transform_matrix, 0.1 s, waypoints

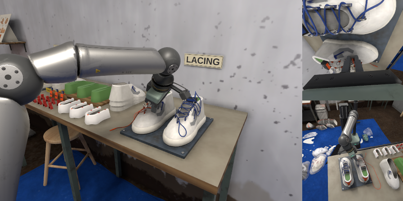R 604 -9 100, 33 38 -86, -93 0 -36, 12. Base. Camera 69 -349 374, 77 52 -36, 56 -83 0
matrix: 0.138 -0.934 0.331 0.604 -0.925 -0.003 0.379 -0.009 -0.353 -0.359 -0.864 0.100; gripper: 0.012
base: 0.000 0.000 0.000

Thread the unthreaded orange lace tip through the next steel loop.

matrix: 0.138 -0.933 0.333 0.606 -0.926 -0.002 0.377 -0.010 -0.351 -0.360 -0.864 0.095; gripper: 0.000
base: 0.000 -0.001 0.000
